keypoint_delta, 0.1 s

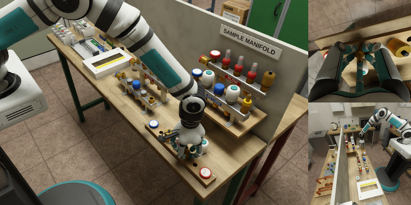R 103 711 517, 0 100 0, 50 0 86, 29, tips 0 -23 146, 22 -7 147, 13 18 147, -13 19 147, -22 -7 147. Base. Camera 768, -1 68 74, 100 2 0

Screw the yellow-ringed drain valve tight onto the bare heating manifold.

R500499499503500508494500493t500504501i495502500m497496500r503495500l505501500 B500500500
